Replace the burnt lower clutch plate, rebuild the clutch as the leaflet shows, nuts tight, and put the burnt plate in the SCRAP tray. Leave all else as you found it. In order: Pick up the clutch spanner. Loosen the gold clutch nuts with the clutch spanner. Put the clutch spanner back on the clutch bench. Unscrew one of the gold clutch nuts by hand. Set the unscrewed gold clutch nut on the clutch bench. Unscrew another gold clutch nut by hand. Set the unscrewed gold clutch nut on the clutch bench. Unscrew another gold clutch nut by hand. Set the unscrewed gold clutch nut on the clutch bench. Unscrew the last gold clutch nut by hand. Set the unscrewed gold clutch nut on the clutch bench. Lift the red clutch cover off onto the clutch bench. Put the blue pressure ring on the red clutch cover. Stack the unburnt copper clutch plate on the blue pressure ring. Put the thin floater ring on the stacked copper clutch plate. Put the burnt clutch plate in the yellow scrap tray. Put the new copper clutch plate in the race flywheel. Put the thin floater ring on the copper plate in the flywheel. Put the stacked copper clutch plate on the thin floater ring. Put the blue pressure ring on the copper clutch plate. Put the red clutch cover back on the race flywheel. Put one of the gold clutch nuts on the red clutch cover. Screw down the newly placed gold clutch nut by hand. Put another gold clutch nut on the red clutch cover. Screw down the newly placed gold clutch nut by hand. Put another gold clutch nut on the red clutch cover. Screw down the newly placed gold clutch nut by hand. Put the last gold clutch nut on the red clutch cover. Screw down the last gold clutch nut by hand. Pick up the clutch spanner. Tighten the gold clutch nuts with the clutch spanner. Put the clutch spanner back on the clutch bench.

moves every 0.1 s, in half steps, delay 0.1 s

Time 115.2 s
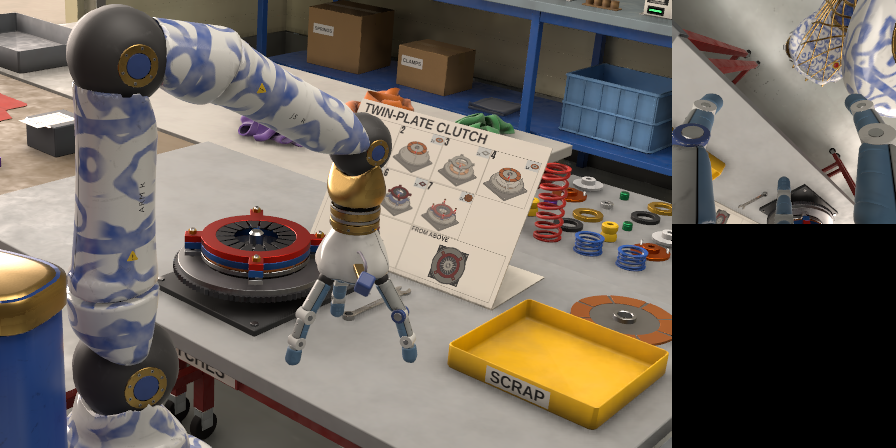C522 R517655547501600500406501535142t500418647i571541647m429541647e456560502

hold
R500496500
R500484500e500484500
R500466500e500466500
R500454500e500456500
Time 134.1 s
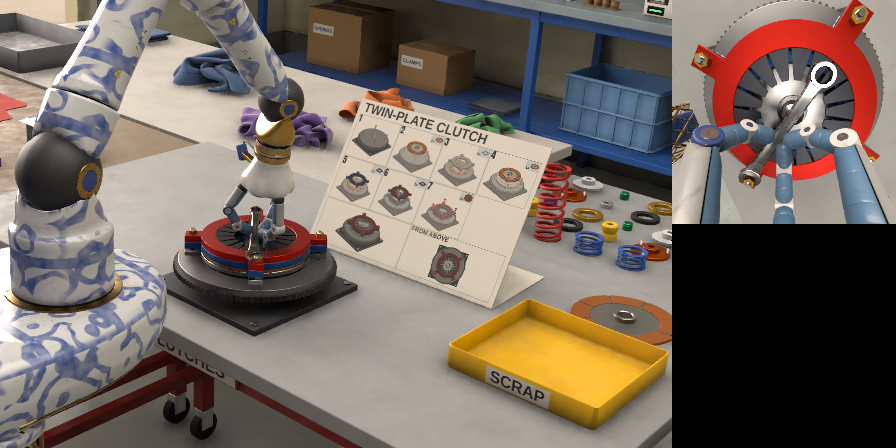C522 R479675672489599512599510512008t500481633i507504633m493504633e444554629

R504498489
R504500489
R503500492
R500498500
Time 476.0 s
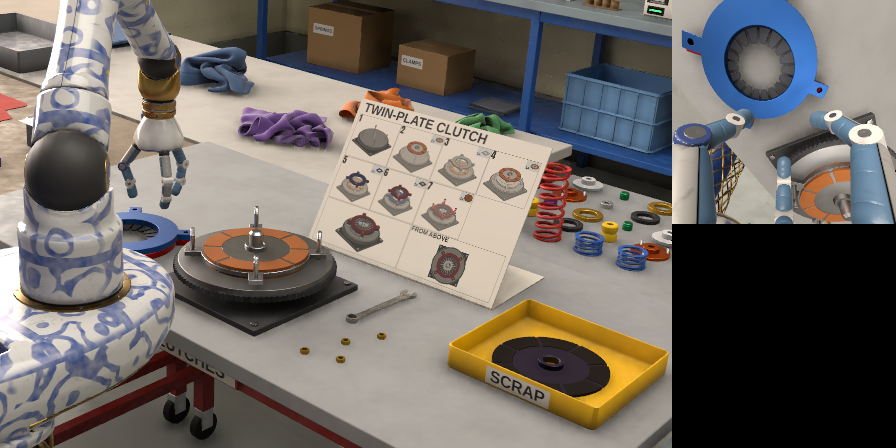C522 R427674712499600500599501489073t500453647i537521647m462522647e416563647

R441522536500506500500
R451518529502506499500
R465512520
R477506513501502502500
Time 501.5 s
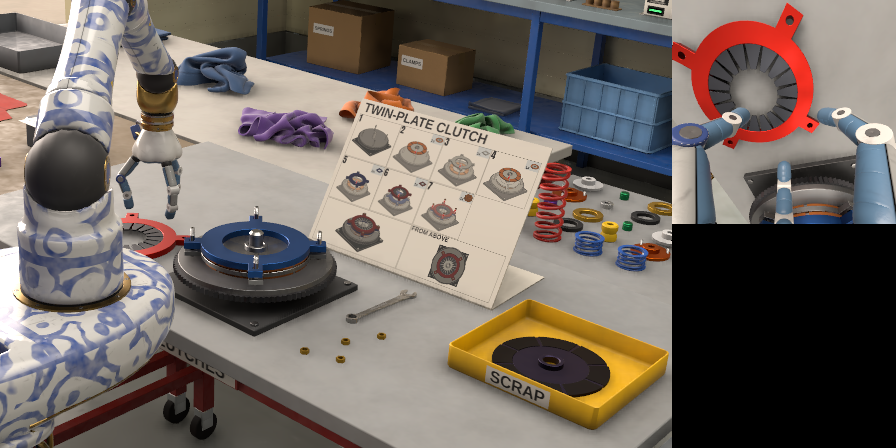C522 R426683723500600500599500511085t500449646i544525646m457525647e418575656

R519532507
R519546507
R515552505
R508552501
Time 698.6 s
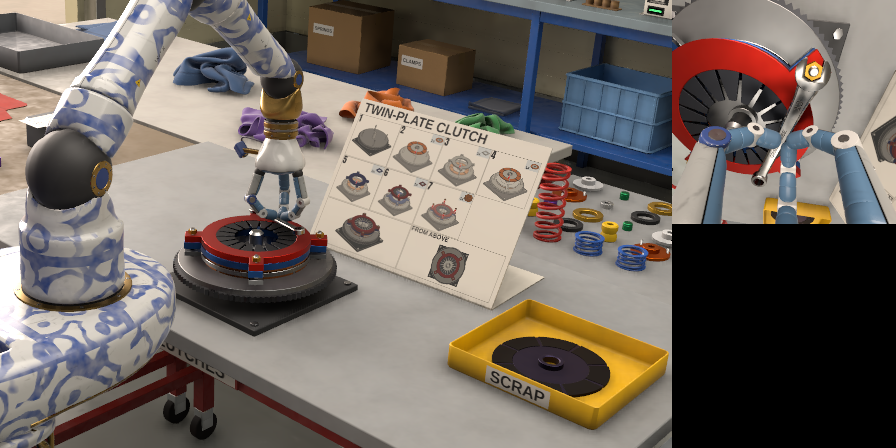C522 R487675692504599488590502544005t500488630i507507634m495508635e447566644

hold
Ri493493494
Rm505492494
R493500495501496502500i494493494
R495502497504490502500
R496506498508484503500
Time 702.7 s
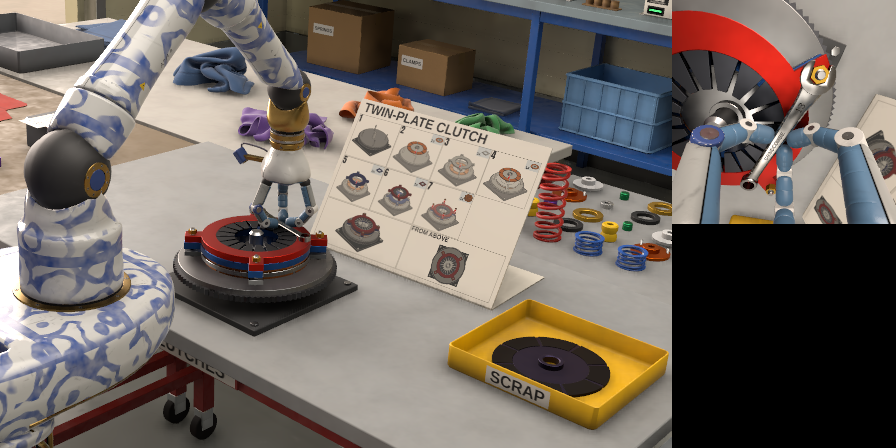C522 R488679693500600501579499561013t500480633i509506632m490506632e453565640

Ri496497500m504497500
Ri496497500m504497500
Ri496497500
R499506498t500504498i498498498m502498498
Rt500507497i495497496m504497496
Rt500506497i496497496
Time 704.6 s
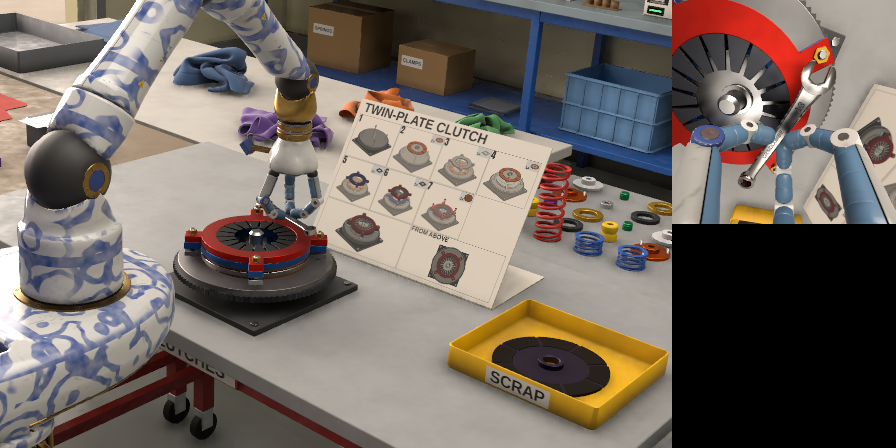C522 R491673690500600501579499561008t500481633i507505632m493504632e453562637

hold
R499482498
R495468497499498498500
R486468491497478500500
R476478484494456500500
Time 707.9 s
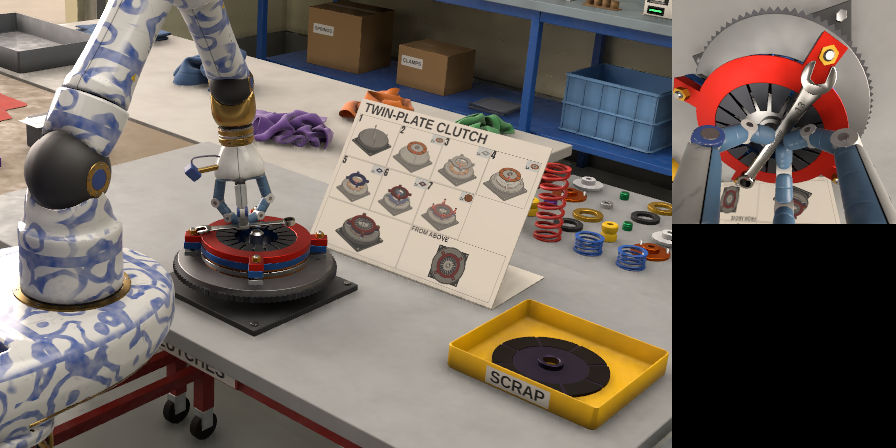C522 R472676682513599493490508599008t500481633i507505632m493504632e444555633

R489500494
R490500495
R489498496
R489498496
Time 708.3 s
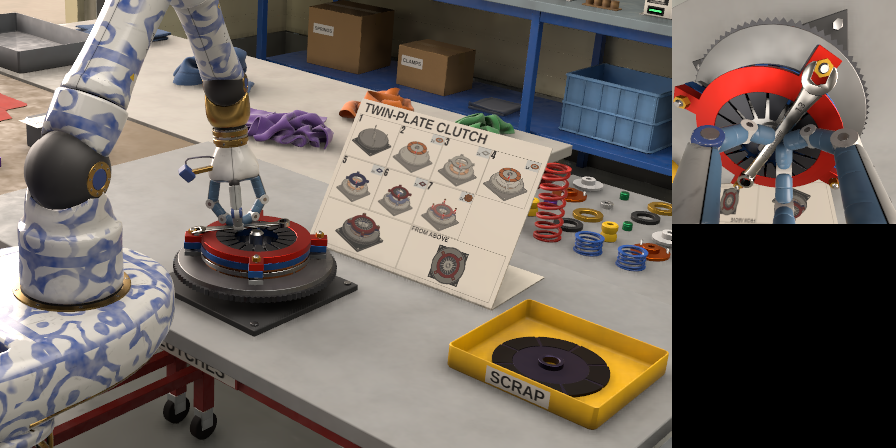C522 R469676681513599493490508599008t500481633i507505632m493504632e443554633

R489498496
R492500497
R500500500
hold
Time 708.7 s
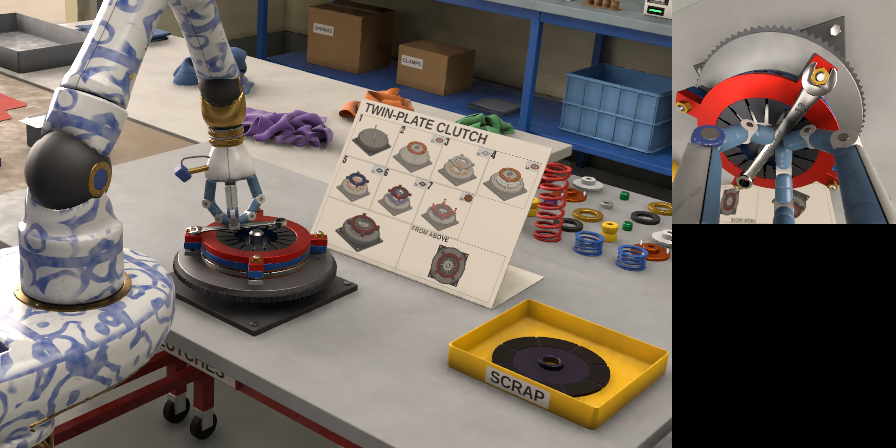C522 R468676681513599493490508599008t500481633i506505632m493504632e442554633

hold
hold
hold
hold
R502500493500514500500
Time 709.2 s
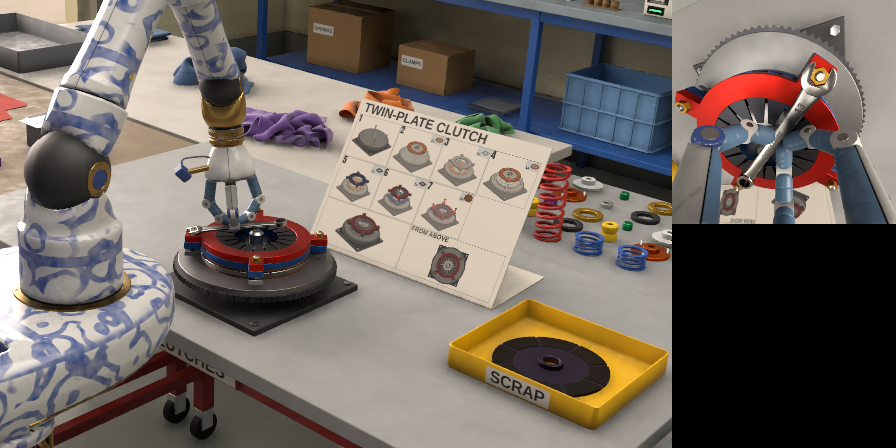C522 R468676681513599493490508599007t500481633i506505632m493504632e442554633

R504500483500526500500
R503498479500532500500
R503498479500532500500
R501500477500532500500
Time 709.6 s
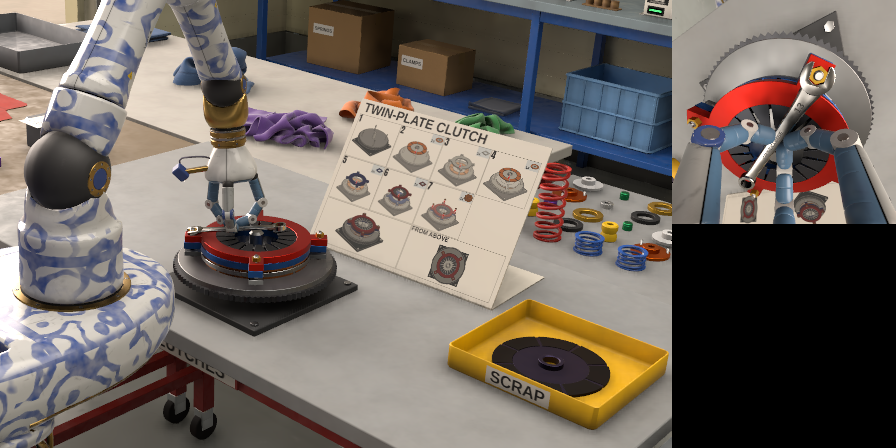C522 R468676678511599491508508599007t500481633i506505632m493505632e442553632

R500500476500532500500
R497500476500532500500
R496500474498534501500
R493500474498532501500
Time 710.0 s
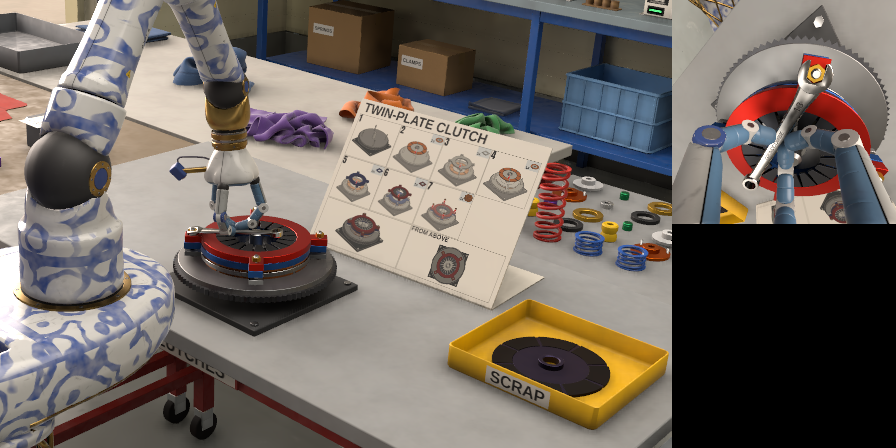C522 R468676674509599490530507595008t500482633i506506632m494506632e441553631

R492500473498532501500
R491500471497532500500t500504499i495494497m505494497
R489500472497532500500t500504499i495493496m505493496
R491500478498520501500
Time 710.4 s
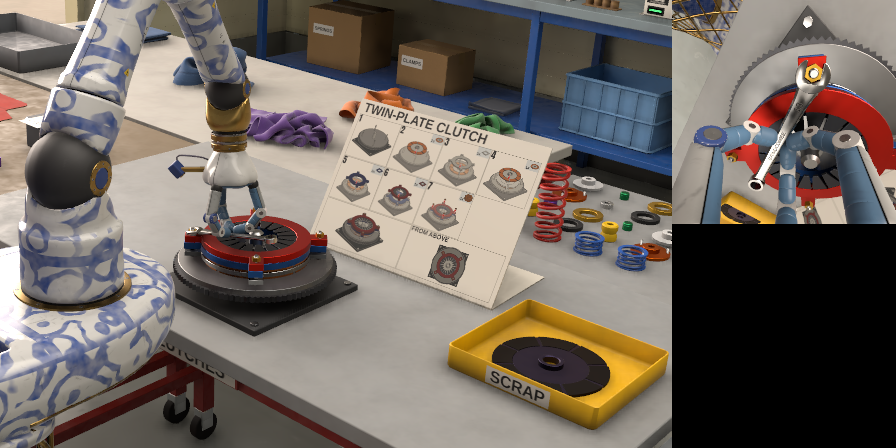C522 R467676671506599487552508585009t500484632i506508633m494509633e440552631

Rt500503498i494492495m505491495
hold
hold
R495502491501496502500
R496504493504492502500
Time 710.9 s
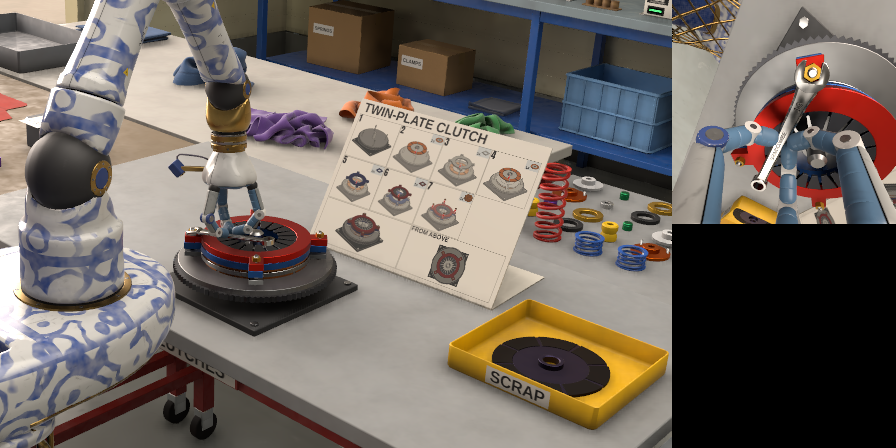C522 R467676670505599487556508582009t500485632i506509633m494510633e440551630

R497506497508486503500
R498508501511482506500
R501508504512480508500
R501506507512482508500m506492495
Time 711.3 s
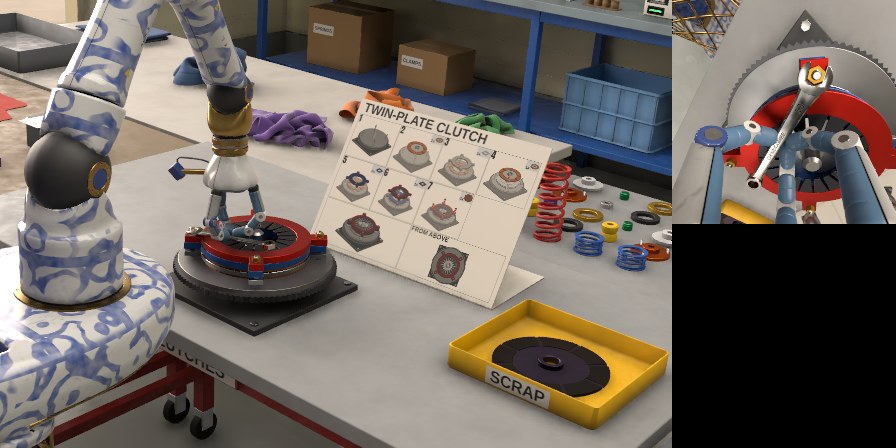C522 R467677671503600494547504588008t500483632i505508633m493508633e442551629

R500504506510486505500
R500504506507490505500
R500502503504494502500t500502499i500497497m501497497
Rt500497500i510502499m492502499
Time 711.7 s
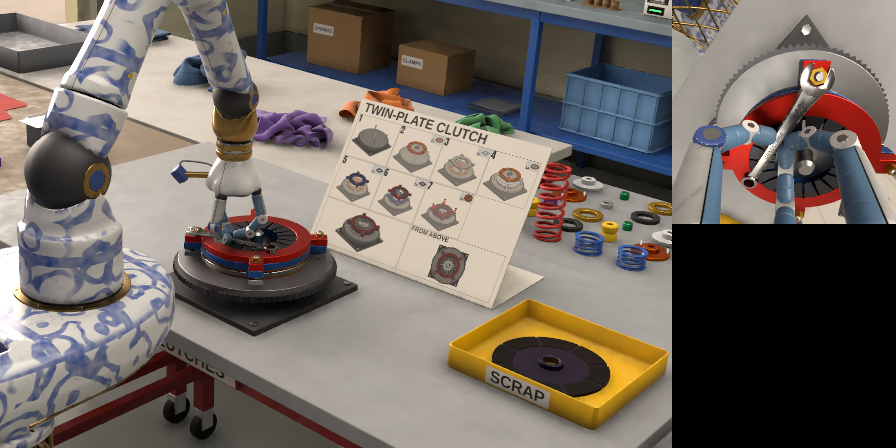C522 R468678672500600500539500592008t500482633i505506633m493506633e445551627

R498500501t500493501i516506499m486506499
Rt500492502i516506500m486506500
Rt500495500i510505501
Ri504502500
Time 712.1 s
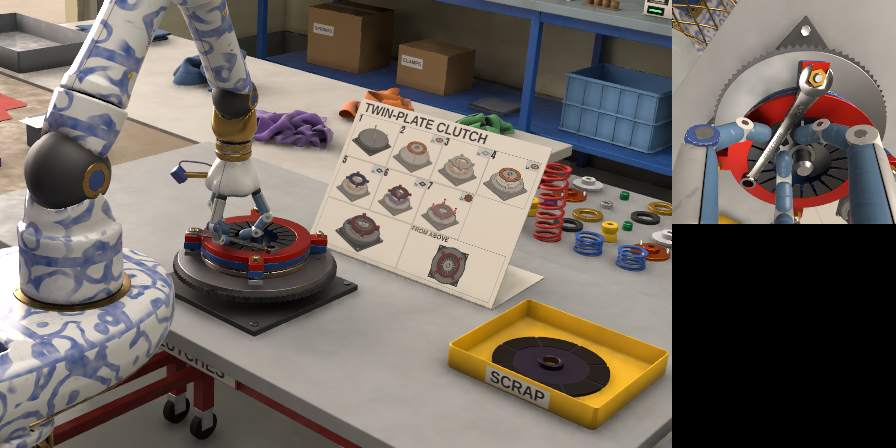C522 R467678672500600500539500592031t500475634i520511632m480511632e445551627

Rt500500499i501500500m499501500
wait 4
R503502500
R506504500
R504504499
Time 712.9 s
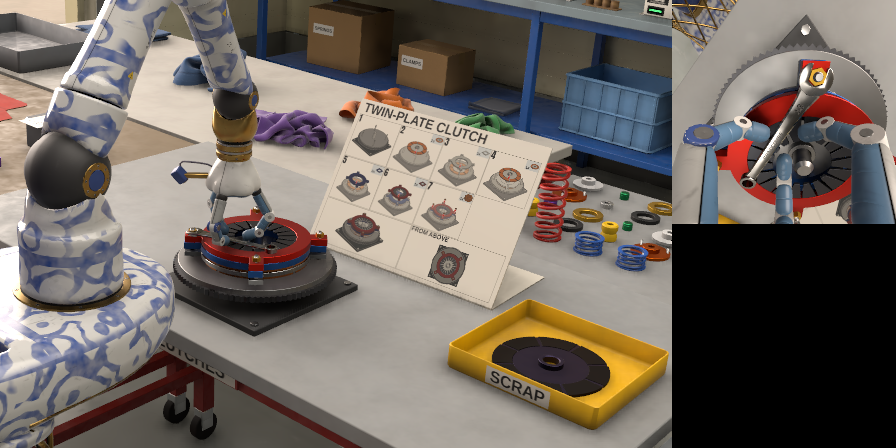C522 R468678672500600500539500592035t500475633i522512632m478513633e446551627

R502504499t500503500i498499500m502499500
Rt500505500i496498500m504497500
Rt500505500i496498500
Ri496498500m504497500
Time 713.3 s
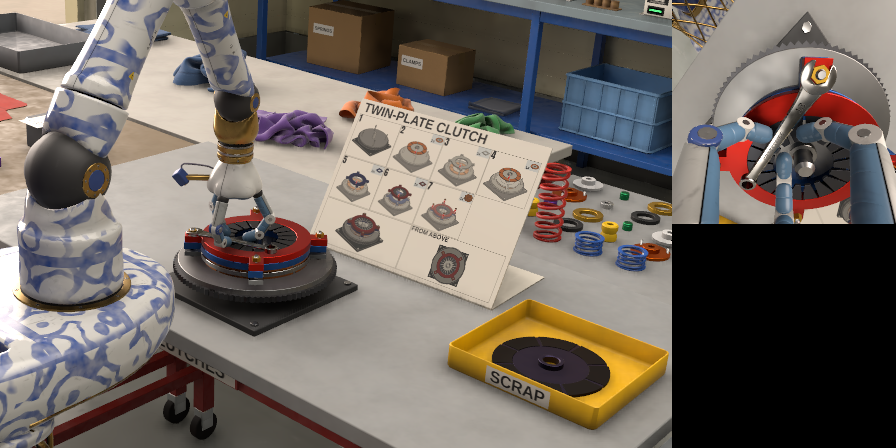C522 R468679672500600500539500592028t500478632i520511632m481511633e446552627

Rt500503500i496498500m504498500
Rt500503500i496498500m500501500
R500500500t500498500i496498500m499500499
R500502500i496498500
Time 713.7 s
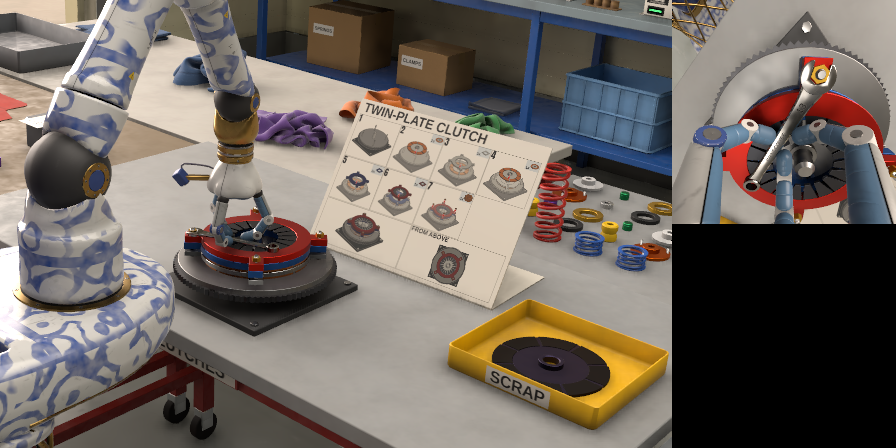C522 R468679672500600500539500592021t500482633i515509632m483510633e446552627

R500504500i496497500m499500500
R500506500i496498500
Ri496498500
Ri499499501
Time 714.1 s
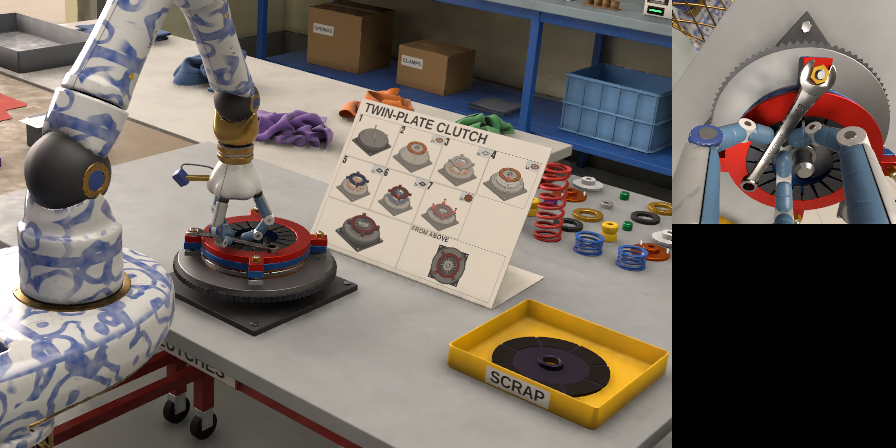C522 R468679672500600501539499592020t500479632i511507632m482510632e446552627

Rt500502500i499499499m503499499
Rt500504499i497498498m506497497
hold
Rt500504499i496497498
Rm502497498
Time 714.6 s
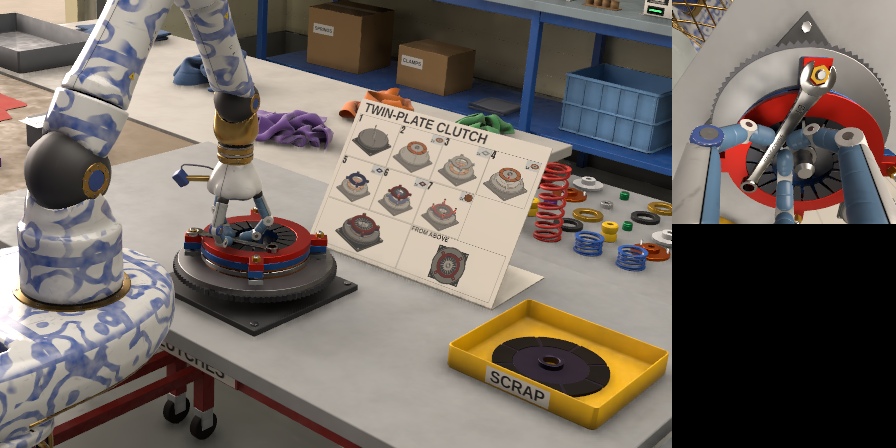C522 R468679672500600500539500592015t500481631i509506631m486510631e446552627

hold
hold
hold
hold
Rt500504500i499496499m502496499
hold
hold
hold
hold
R499502498
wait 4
R506500498t500503498i499495498
R513498497
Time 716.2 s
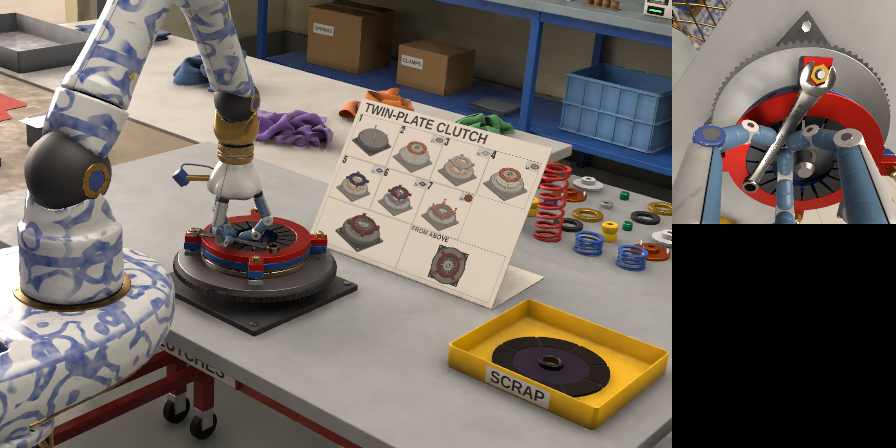C522 R468679672500600500538500592014t500482632i508507631m486509632e446552627

R519498497i498496498m502498498
R517496498
R513488499
R509480498
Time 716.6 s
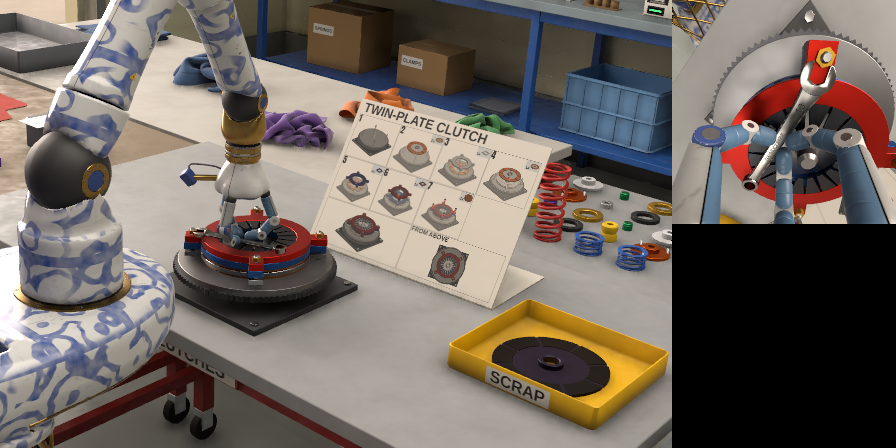C522 R472678672500600500539500592012t500482631i507506631m488507630e448552627

R504476499
R500476500
R500484500
hold
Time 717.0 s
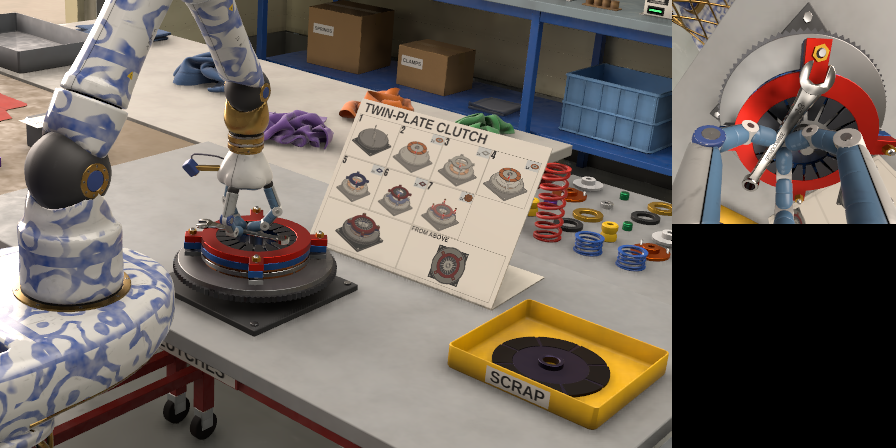C522 R472674671500600501539499592012t500482631i507506631m488507630e447550624

hold
hold
R500482500
R501468502500496500500
R504468505499478498500
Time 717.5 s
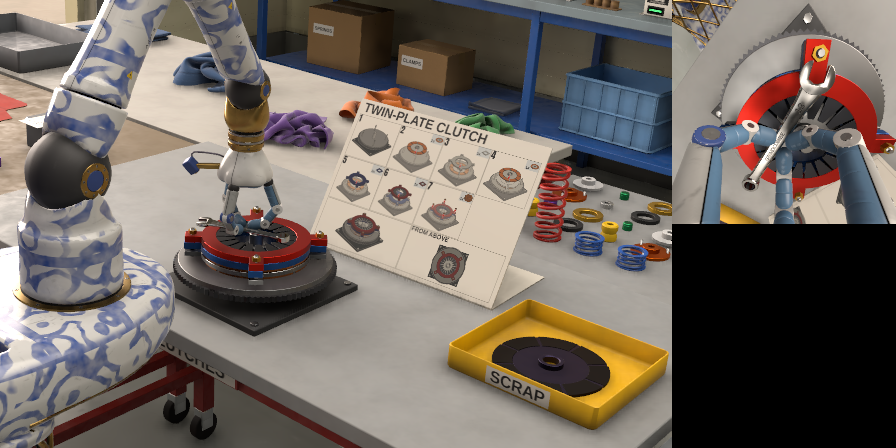C522 R472672671500600500539500592012t500482631i507506631m488507630e446549623

R507480508499458498500
R508490506496442498500
R507494505497434497500
R504496505499430496500
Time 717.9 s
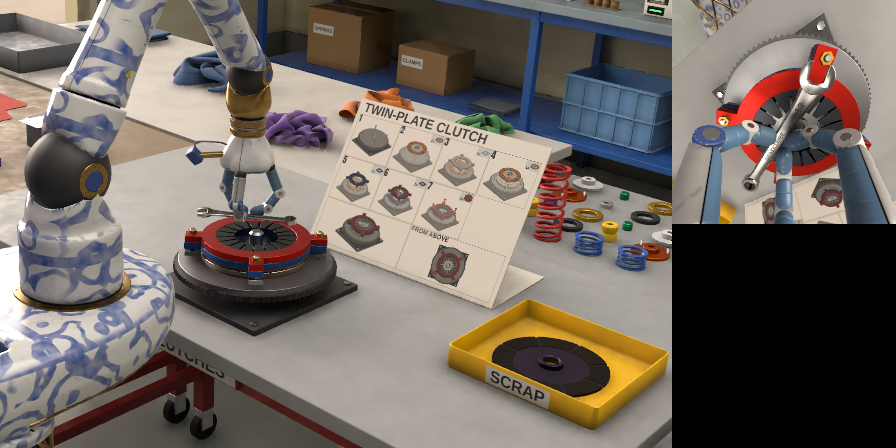C522 R474667672501600499513501599012t500482631i507506631m488507630e446548621

R504498505499430496500
R507498505499432496500
R508498506502432496500
R507498505502430496500
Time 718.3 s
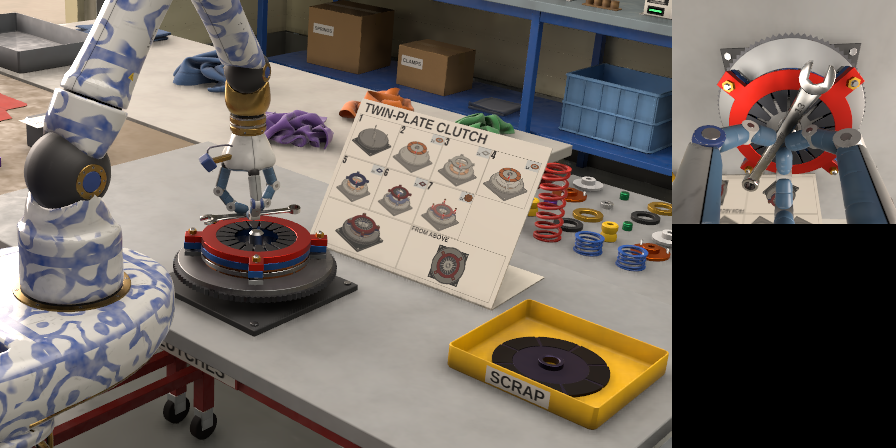C522 R475667674505600500463502593012t500482631i507506631m488507630e448548620

R505500506502430496500
R505500506502430496500
R507500505502432496500
R505502503505432496500
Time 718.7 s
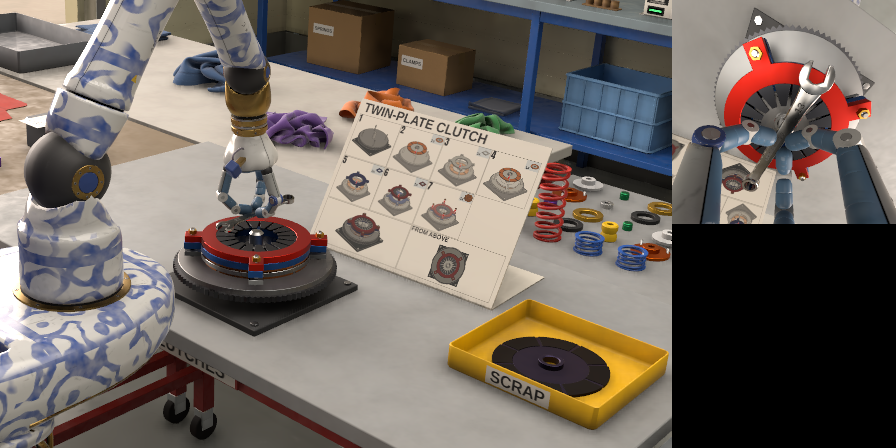C522 R476667675507600504422503563012t500482631i507506631m488507630e451548617

R505502503505432496500
R505502503503434497500
R505504503504440499500
R505512503504458499500
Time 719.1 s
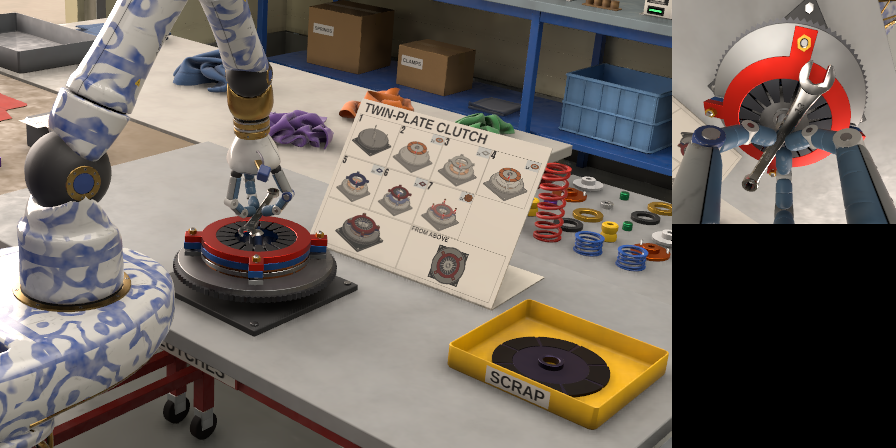C522 R477667676507599509402505518012t500482631i507506631m488507630e455549614

R507518505503476500500
R504524505500490500500
R501526502
R500516500
